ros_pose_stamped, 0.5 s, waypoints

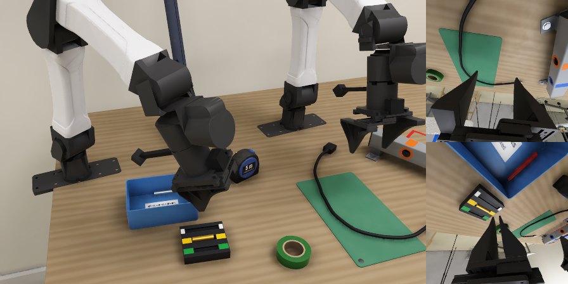R 353 -97 77, 16 37 -91, -74 66 14, 10. L 343 300 100, 32 -4 -94, 18 98 2, 75. Camera 851 -280 555, -78 32 -54, 39 92 0
right_pose: {position: {x: 0.3531, y: -0.0967, z: 0.0767}, orientation: {x: -0.387, y: 0.898, z: 0.143, w: 0.152}}
right_gripper: {position: 0.0101}
left_pose: {position: {x: 0.3430, y: 0.2999, z: 0.0996}, orientation: {x: 0.090, y: 0.982, z: -0.007, w: 0.166}}
left_gripper: {position: 0.0750}

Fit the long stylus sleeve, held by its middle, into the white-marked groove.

right_pose: {position: {x: 0.3106, y: -0.1029, z: 0.0807}, orientation: {x: -0.110, y: 0.961, z: 0.190, w: 0.167}}
